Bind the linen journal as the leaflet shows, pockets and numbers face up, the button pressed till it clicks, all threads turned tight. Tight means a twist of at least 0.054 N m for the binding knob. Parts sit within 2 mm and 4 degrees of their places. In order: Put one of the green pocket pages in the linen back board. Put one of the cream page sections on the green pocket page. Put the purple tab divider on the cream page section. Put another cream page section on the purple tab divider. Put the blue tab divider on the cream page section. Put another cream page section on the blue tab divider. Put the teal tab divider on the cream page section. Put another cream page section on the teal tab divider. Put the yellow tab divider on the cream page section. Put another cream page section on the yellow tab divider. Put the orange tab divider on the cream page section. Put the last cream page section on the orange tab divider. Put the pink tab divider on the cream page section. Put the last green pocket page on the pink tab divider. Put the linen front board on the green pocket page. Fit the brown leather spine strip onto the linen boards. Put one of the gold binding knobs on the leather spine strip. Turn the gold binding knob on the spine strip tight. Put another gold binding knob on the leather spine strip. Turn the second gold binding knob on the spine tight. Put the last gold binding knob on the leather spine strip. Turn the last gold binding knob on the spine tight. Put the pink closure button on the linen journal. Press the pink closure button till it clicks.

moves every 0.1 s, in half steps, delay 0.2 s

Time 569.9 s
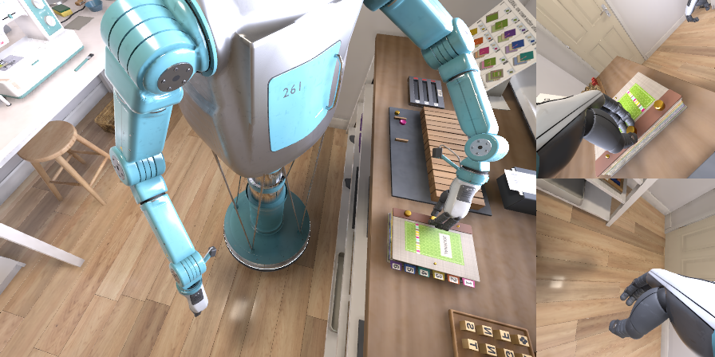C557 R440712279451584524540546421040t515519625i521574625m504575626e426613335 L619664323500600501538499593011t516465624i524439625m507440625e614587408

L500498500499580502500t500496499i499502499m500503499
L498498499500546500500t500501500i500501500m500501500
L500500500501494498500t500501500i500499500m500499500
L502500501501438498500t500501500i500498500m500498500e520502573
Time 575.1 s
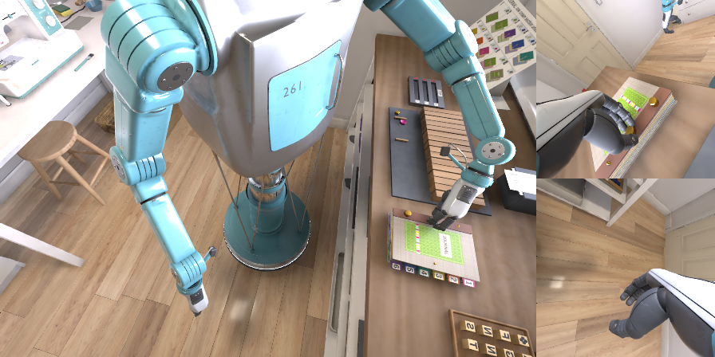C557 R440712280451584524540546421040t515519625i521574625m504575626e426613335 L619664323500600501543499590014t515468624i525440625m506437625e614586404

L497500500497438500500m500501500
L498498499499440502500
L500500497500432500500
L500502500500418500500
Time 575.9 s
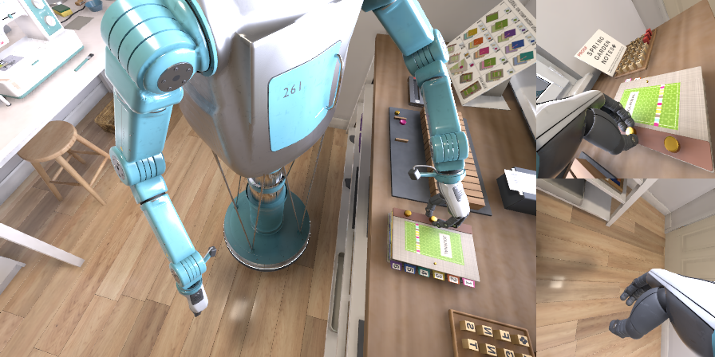C557 R440712279451584524540546421040t515519625i521574625m504575626e426613335 L618664322499600500439499579014t515468624i524440625m506438625e607596414

L498500499501392498500
L498502499501392498500t501499499
L498502499503394500500t501498499e443508399
L498500499503394500500
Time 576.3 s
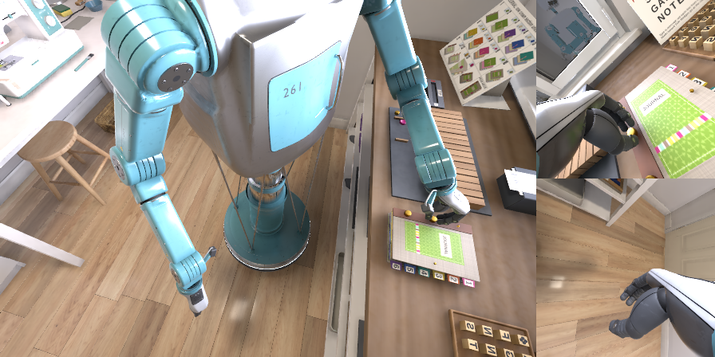C557 R440712279451584524540546421040t515519625i521574625m504575626e426613335 L619664322499600499401499512015t515469624i524440625m506438625e595607401

L498500499503410500500t501498499
L496500499503452500500t501497499
hold
hold
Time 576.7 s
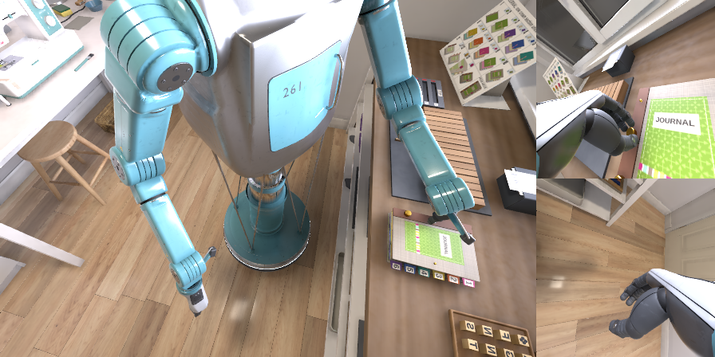C557 R439712279451584524540546421040t515519625i521574625m504575626e426613335 L619664322500600500416499446014t516468623i524440625m506438625e584606381

L499502502500500500500
Lt500498500
L500500500
Lt499503501i500498501m500504500
L500500500500496500500
L500500500500492500500t499503501m500504501
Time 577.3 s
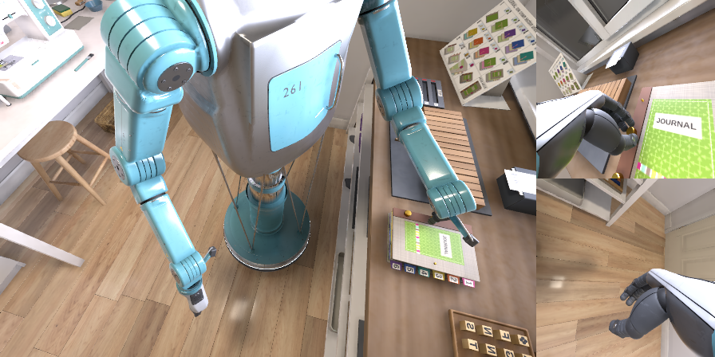C557 R440712279451584524540546421040t515519625i521574625m504575626e426613334 L618664322500600500417500444014t516467624i524440625m506438625e583606379

L498500499500496500500t500497500i499501500m500500499
L500500497500516500500t500492498i499503499m500501498
L501500498500558500500t501490497i499504498m500503497
L500500500500592500500t500494498i500503499m500503499e545516591
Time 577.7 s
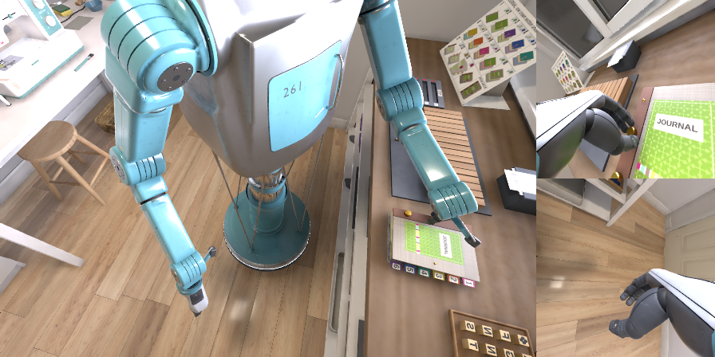C557 R440712279451584524540546421040t515519625i521574625m504575626e426613334 L618664322500600500418500443015t515469624i524439625m506440625e583606378

L499500502500604500500t500496499
L499500502500606500500t500495499m500503499
L500500503500606500500t500493498e560474591
L502500501499606502500i499503499m500504498
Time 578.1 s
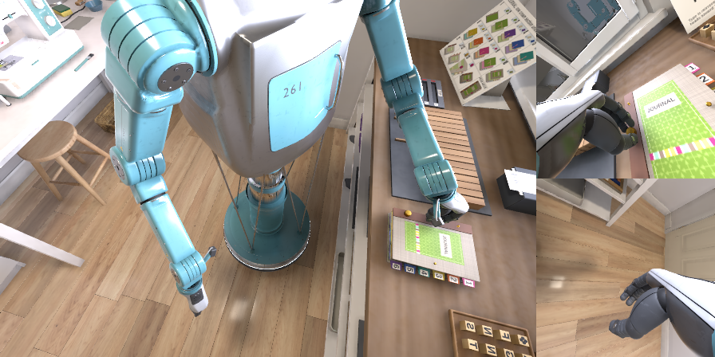C557 R440712279451584524540546421040t515519625i521574625m504575626e426613335 L618664322500600500401500515012t516467624i524440625m506440625e593608399

L502500501500606503500t500492498i499504499m500505498
L502500501500604503500
L500500500499600502500e558438527
L499500502499594502500
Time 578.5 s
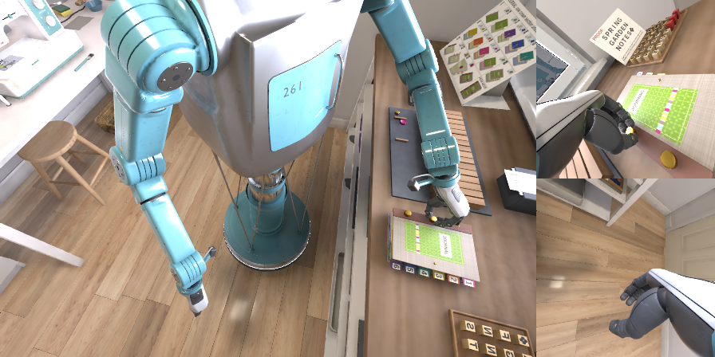C557 R440712279451584524540546421040t515519625i521574625m504575626e426613334 L618664322500600501433499575011t516466624i523441625m506440625e603601411

L502500501499580502500
L502500501499566502500
L502500501502560501500
L504500501502560501500
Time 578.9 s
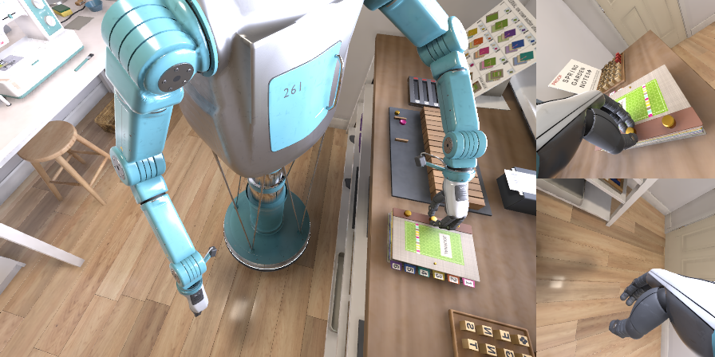C557 R440712279451584524540546421040t515519625i521574625m504575626e426613335 L618664322501600500492500600011t515466624i523441625m507440625e613588413

L503500500500562500500
L503500500499564502500
L503500500502570501500
L503500500500586500500
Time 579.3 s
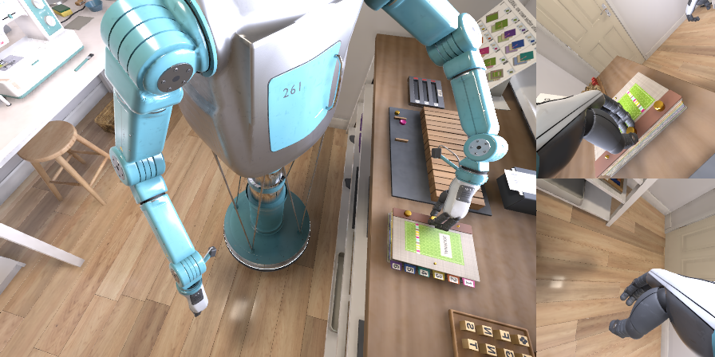C557 R439712280451584524540546421040t515519625i521574625m504575626e426613335 L619664323500600500542500591011t516466624i524440625m507440625e615585405

L501500498500584500500t499496499i500502499m500503499
L498498499500554500500t500499500i500501500m500501500
L500498500502506501500t500501500i500499500m500499500
L500502500502450501500t500501500i500499500m500498500
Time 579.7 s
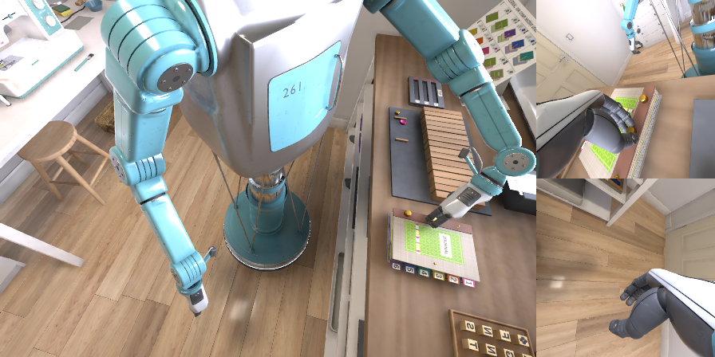C557 R440712279451584524540546421040t515519625i521574625m504575626e426613335 L619664322500600500581500559011t517466624i524440625m507440625e612586392

L499502502501416498500i500499500e526496591
L499498502500418500500
L499498502499428502500
L497500500500434500500i499500500
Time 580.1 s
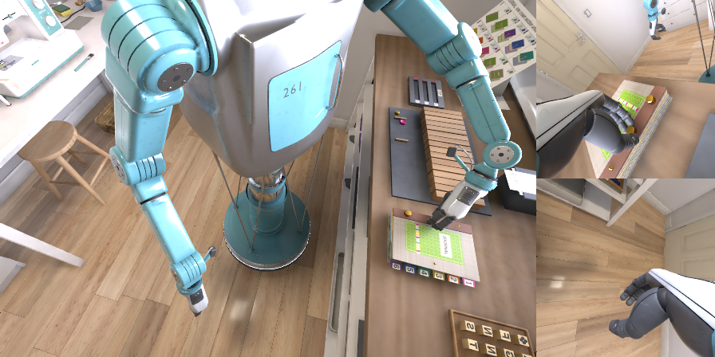C557 R440712280451584524540546421040t515519625i521574625m504575626e426613335 L619664323501600501553499585015t517467624i524438625m507438625e614586400

L497500500498438499500
L497500500497442500500
L497500500499444502500
L498500499499436502500
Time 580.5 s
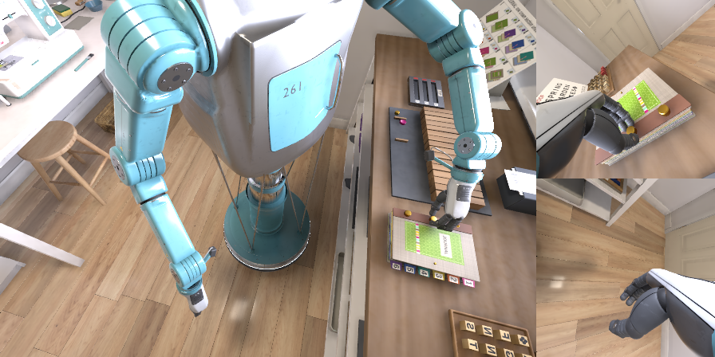C557 R440712279451584524540546421040t515519625i521574625m504575626e426613334 L619664323501600501503499600015t517467624i523438625m507438625e616583410

L498500499500422500500
L501500498500410500500
L503500500500400497500
L503500500500396497500m500501499
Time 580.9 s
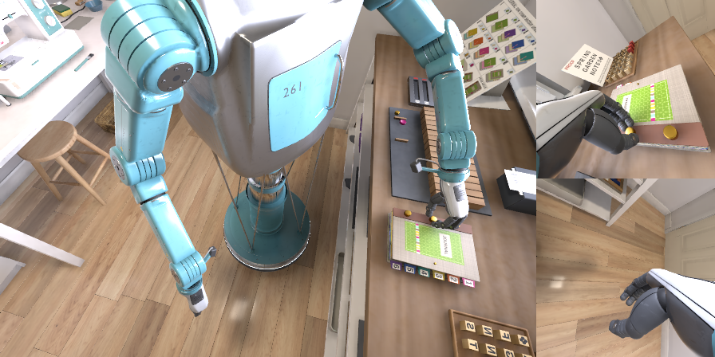C557 R440712279451584524540546421040t515519625i521574625m504575626e426613335 L618664322499600500450499586015t517467624i523438625m507437625e610593413

L501500498501394498500
L498500499501392498500t499500500
L498500499501392498500e443528412
L498502499503394500500t500499499
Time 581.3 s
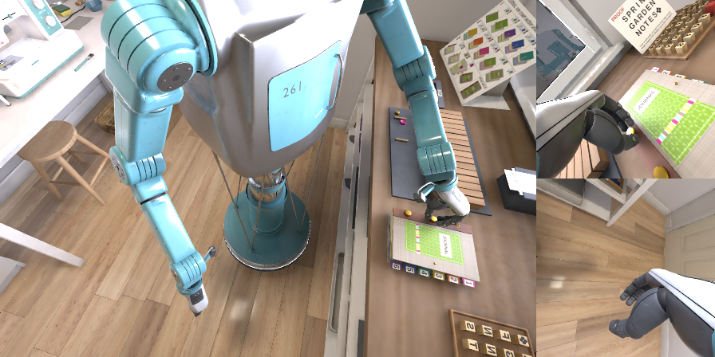C557 R440712280451584524540546421040t515519625i521574625m504575626e426613335 L619664322499600500406500535015t517468624i523438625m507438624e600603406

L500502500503394500500
L497500500503402500500t499500500i501503500m500501501
L497500500503438500500t499502501i501505500m500503501
L497500500503474500500i500505500
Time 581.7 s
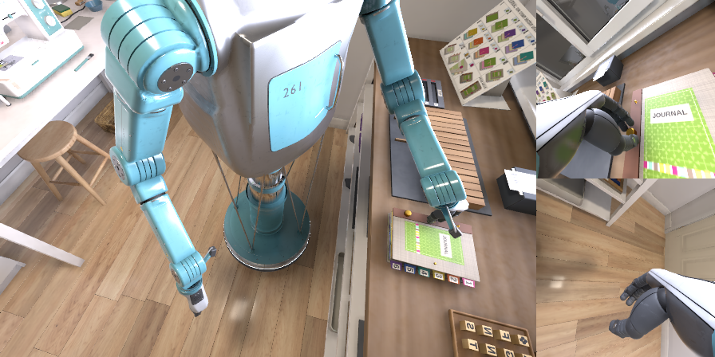C557 R440712279451584524540546421040t515519625i521574625m504575626e426613335 L619664322500600499409500458016t516469624i523438625m507438624e588607387

L497500500500494500500i500506500m500499500
L498500499500510500500t500497499i500501499m500501499
L498502499500550500500t500493499i499503499m499503499e525510549
L497502500500588500500t501490497i499504498m499505498
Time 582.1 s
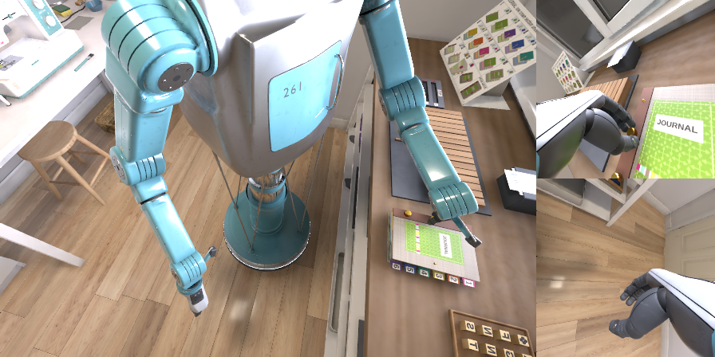C557 R440712280451584524540546421040t515519625i521574625m504575626e426613335 L619664322500600500419500442015t515471625i524442626m507439625e584605378

L497500503502602501500t501490497i499505498m500506498
L499500502502604501500i499506498m500506498
L499502502500606500500t499492498e560476591
L500500503499606502500
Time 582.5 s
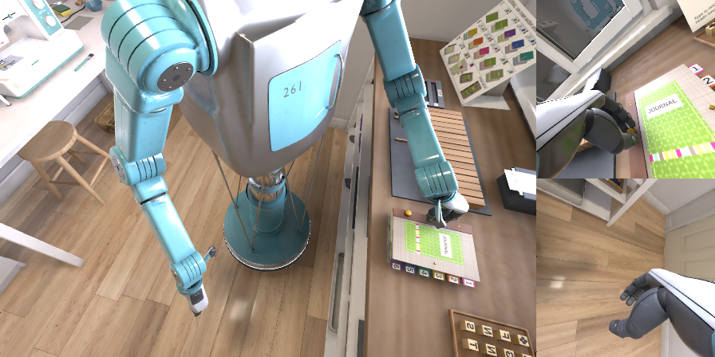C557 R440712280451584524540546421040t515519625i521574625m504575626e426613334 L618664322500600500400500501010t516466624i524443625m506440625e591607393

L500500503500606503500
L500500503500604503500
L500502503500600503500e556438530
L500502503500596503500
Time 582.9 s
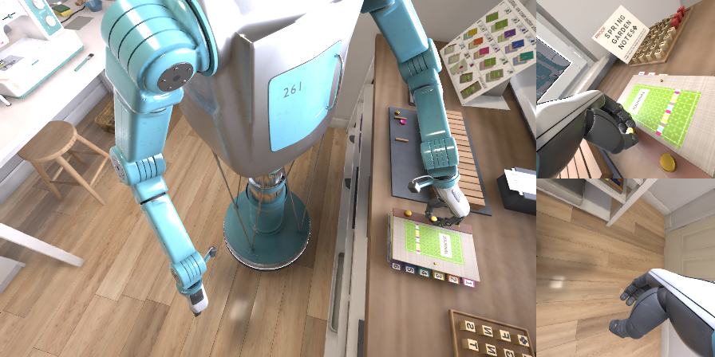C557 R440712279451584524540546421040t515519625i521574625m504575626e426613334 L618664322500600501438500578010t516466624i524443625m506440625e606597412

L503500503499580502500
L503500503499564502500
L503500503500558500500
L504502501500556500500
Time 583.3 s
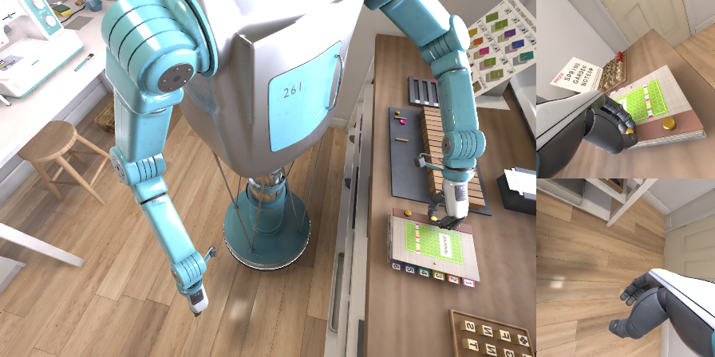C557 R440712279451584524540546421040t515519625i521574625m504575626e426613335 L618664322500600500489500599010t515466624i524444625m506440625e614587413

L506502499502556501500
L506500499502558501500
L506500499500562500500
L506500499500574500500
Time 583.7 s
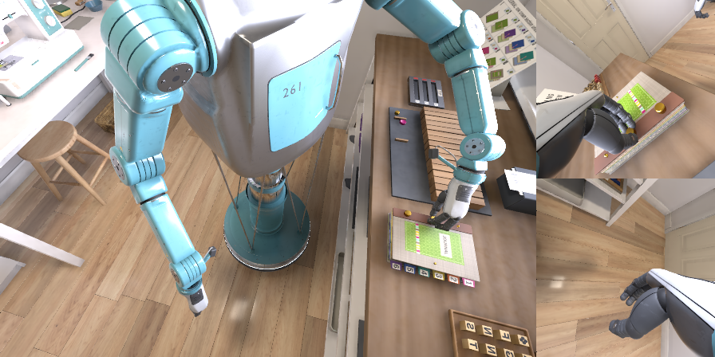C557 R439712279451584524540546421040t515519625i521574625m504575626e426613335 L618664323500600501531499595010t516466624i524443625m506440625e617582407

L506502499500590500500i499504498m500505498
L504500498500574500500t499497499i499502499m500502499
L503498497502536501500t500501500i500501500m500499500
L503500500502482501500i500499500
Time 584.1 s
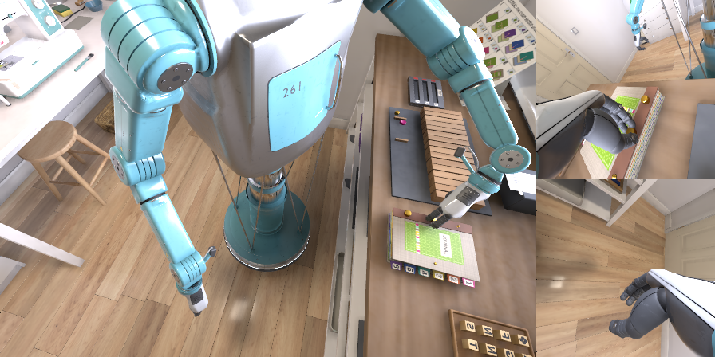C557 R439712279451584524540546421040t515519625i521574625m504575626e426613335 L619664323500600499581500559010t516467624i524443625m506440625e612585391

L503500500501430498500t500502500i500499500m500498500
L502500501501414498500t499502500i500498500m500498500
L500498500499422502500m500498500
L501498498497428500500t499500500
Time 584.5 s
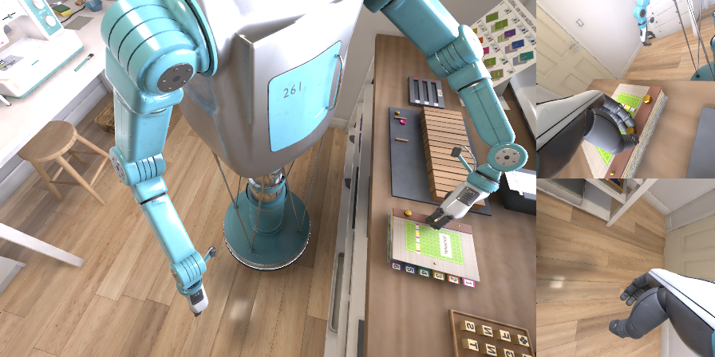C557 R440712280451584524540546421040t515519625i521574625m504575626e426613335 L619664323501600501555499583015t516469624i525440626m506438625e614585401

L500500500500434500500t500499500
L498500499499440502500i499500499e501498527
L498500499499440502500
L497500500500440500500
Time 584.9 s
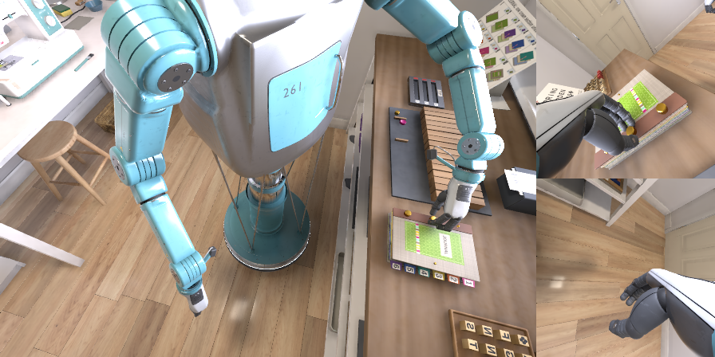C557 R440712279451584524540546421040t515519625i521574625m504575626e426613335 L619664323500600501514499599016t515469624i525439626m506437625e616583408

L498500499500430500500
L501500498498416499500
L504498498500404497500
L501498498500396497500
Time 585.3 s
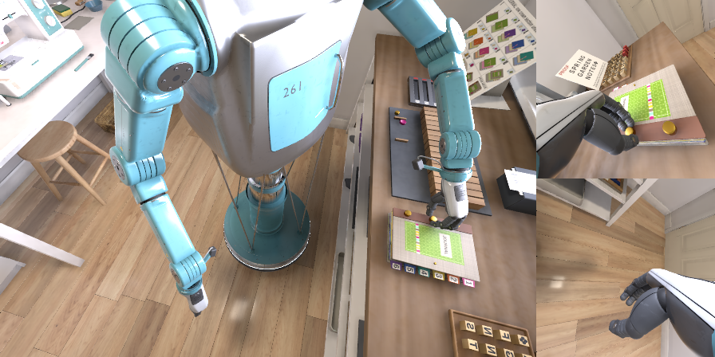C557 R440712279451584524540546421040t515519625i521574625m504575626e426613334 L618664323499600501458499591016t516469624i524439625m506436625e610592414

L501500498500394497500
L501502498501394498500e443544430
L498502499501394498500
L498500499501394498500
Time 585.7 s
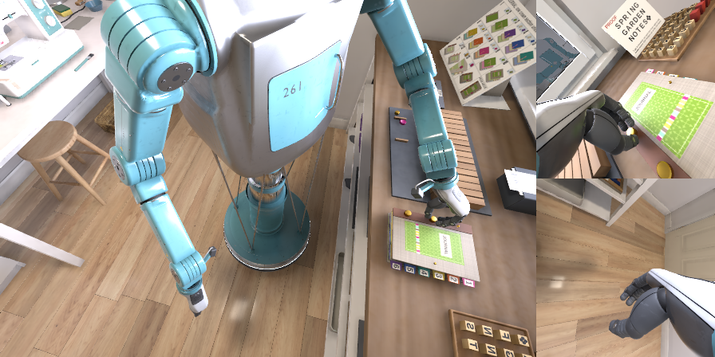C557 R440712279451584524540546421040t515519625i521574625m504575626e426613334 L619664322499600500410500544016t516469624i524439625m506436625e601602408

L498500499503394500500e444506400
L498500499503394500500
L497500497503422500500
L496502499503464500500
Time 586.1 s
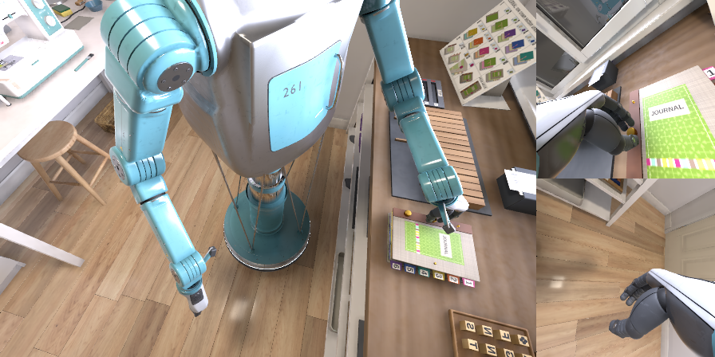C557 R440712279451584524540546421040t515519625i521574625m504575626e426613335 L619664322500600499409499458017t515469624i524439625m506436625e586606384

Li500498501
Lt500501500
Li500498500
hold
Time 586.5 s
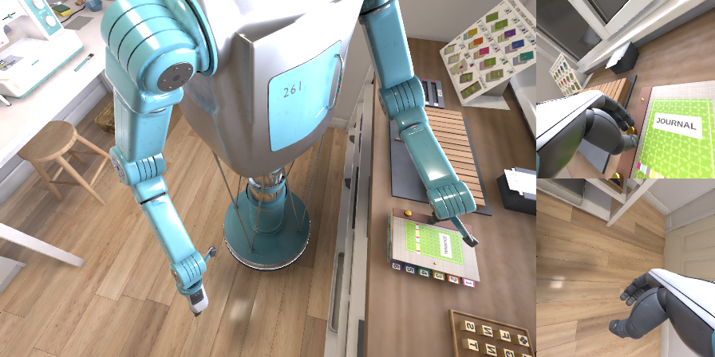C557 R440712280451584524540546421040t515519625i521574625m504575626e426613335 L619664322500600500417500444017t516469624i524438625m506436625e584605379

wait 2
L500498497
hold
L500500500
hold
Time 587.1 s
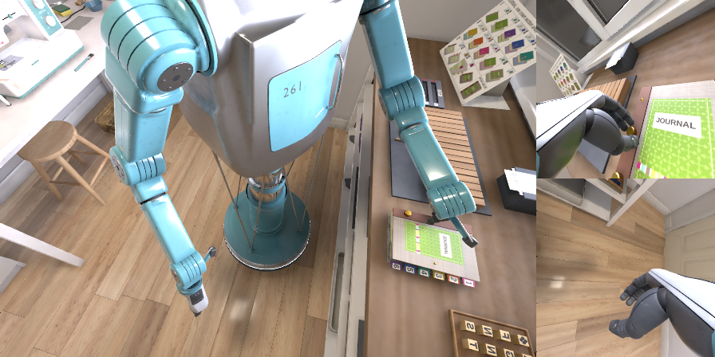C557 R440712279451584524540546421040t515519625i521574625m504575626e426613334 L618664322500600500417500444018t515470624i524437625m506436625e584605379

L500500500500498500500t500497500i500502500m500504500
L500500500500496500500t500495500i500504500m500505500
L500500500500494500500m500505500
Lt500496500i500504500m500500499
L500500500500510500500t500501500i500505500m500499499
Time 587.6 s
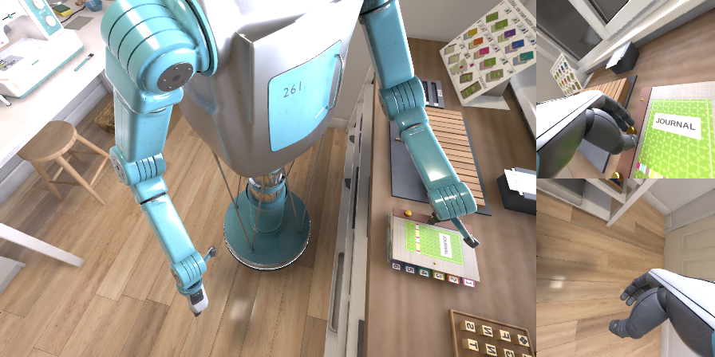C557 R440712279451584524540546421040t515519625i521574625m504575626e426613334 L618664322500600500418500442013t516467624i524439625m506439626e584605378

L500500500499548502500t500497499i499501500m500504499
L500502500499586502500t500493498i499502499m500507498e541516585
L499502502500602500500m500506499
L499500502500604500500t500492498m500505498
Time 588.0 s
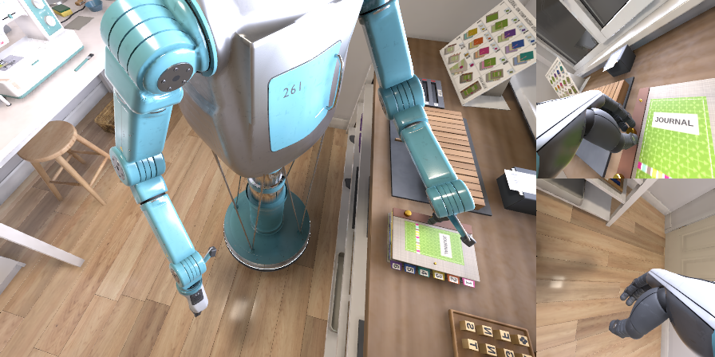C557 R440712279451584524540546421040t515519625i521574625m504575626e426613334 L619664322500600500411500455012t515467625i524442626m506438626e585606382

L499500502500606500500i500502499e560476591
L500502503499606502500t500491497i499503499m500505498
L502500501499604502500
L502500501499604502500t499491497
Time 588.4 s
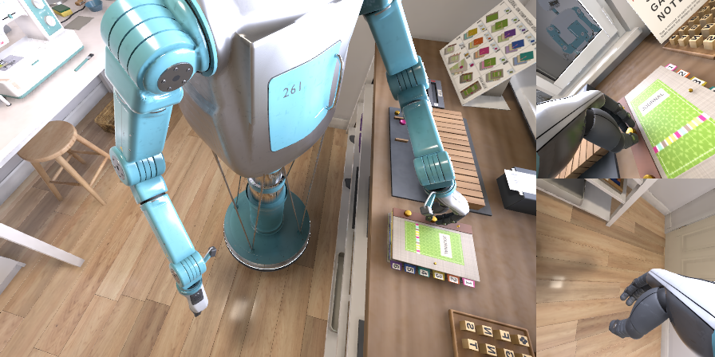C557 R439712279451584524540546421040t515519625i521574625m504575626e426613334 L618664322501600501408500540011t516466624i524441625m507440626e600603406

L500500500500602503500m499506498e557438528
L502500501500596503500
L503500500499580502500t498494498i500502499
L503500500499566502500t498495498m500504498
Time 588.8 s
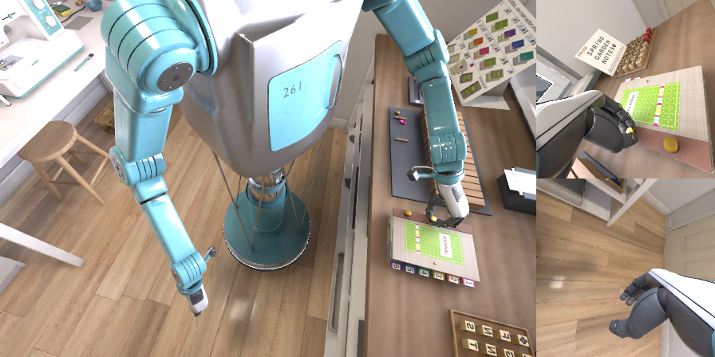C557 R440712279451584524540546421040t515519625i521574625m504575626e426613334 L618664322500600501462499593010t516465624i523441625m506440626e612591413

L503500500499560502500
L504500501500558500500
L503498500500560500500t495493498
L501498498500562500500t496492498i499504499m501504499
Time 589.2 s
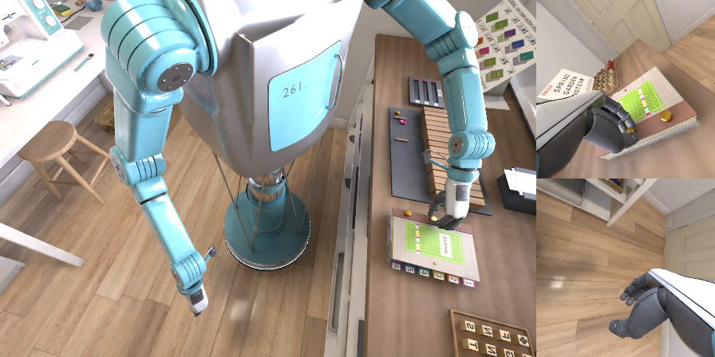C557 R440712279451584524540546421040t515519625i521574625m504575626e426613335 L618664322500600500506500600010t518466624i524441625m506441625e616584410

L500500497500564500500
L498500499502578501500m500503499
L498500499502592501500t499493498m500501499
L497500500499570502500t501498500i500502500m500499500
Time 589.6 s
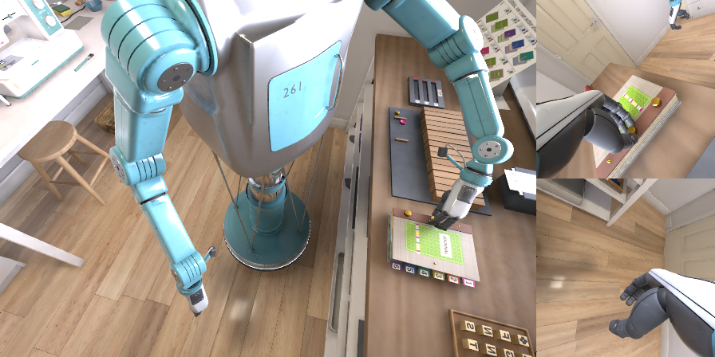C557 R440712279451584524540546421040t515519625i521574625m504575626e426613335 L619664322501600500555499584010t514466624i524439626m506443625e614585399

L497498500t501501500i500500499
L499500502501474498500t501501500i500499500m500498501
L499502502501430498500t501501500i500498500m500497501e528496580
L499502502500418500500t501501499i500497500m500497500
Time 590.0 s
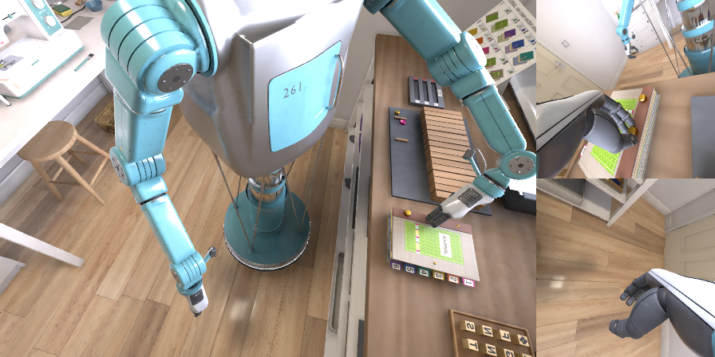C557 R440712279451584524540546421040t515519625i521574625m504575626e426613335 L619664322500600500581500558013t514468625i524439625m506442625e612586392

L499500502500422500500i500498500
L500500500500436500500t500501500i500499500
L498498499497466500500
Li500501500
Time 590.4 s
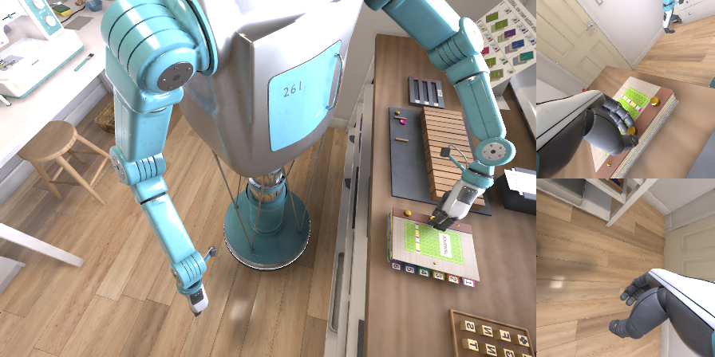C557 R440712279451584524540546421040t515519625i521574625m504575626e426613334 L619664322500600501537499593016t515469624i524436625m506439625e616583406

hold
hold
L499500502500496500500t500495500i500505500m500503501
L499500502500492500500i500505500m500504501
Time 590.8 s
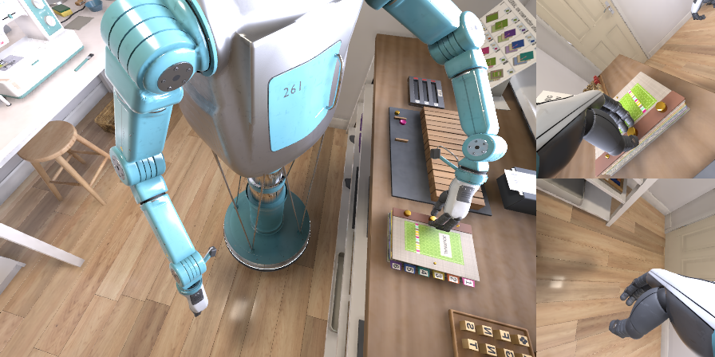C557 R440712279451584524540546421040t515519625i521574625m504575626e426613334 L619664322500600500528500596017t515470624i524437625m506439625e616583407

Lt501500500i500506500m500505500
L500500500500500500500t501501500i500506500m500501500
Lt501492498i499503499m500503498
Lt501484496i499504498m500506497
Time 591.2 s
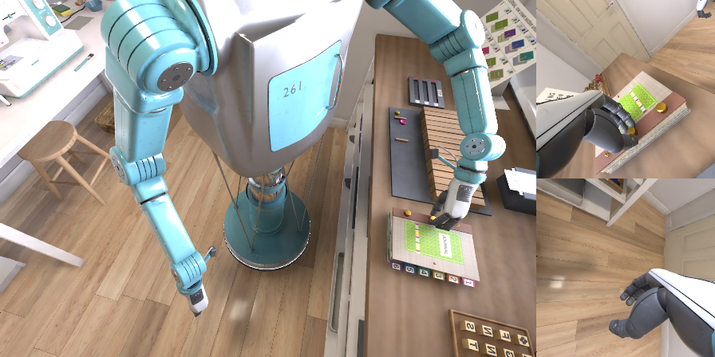C557 R440712279451584524540546421040t515519625i521574625m504575626e426613334 L619664322500600500525500597013t514468625i524441626m506441626e617582407

hold
Li499505498
Lt502488496
Lt502487496i498506498
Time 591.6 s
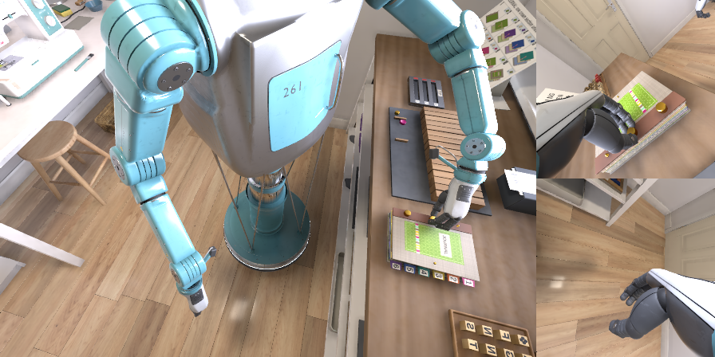C557 R440712279451584524540546421040t515519625i521574625m504575626e426613334 L619664322500600500525500597010t514467625i524441626m507442625e617582407

L500500500500504500500m499506497
L500502500500528500500
L500502500500552500500
L501500498500564500500t501486495i499507497
L501500498500568500500t500484495i499509497m500506498
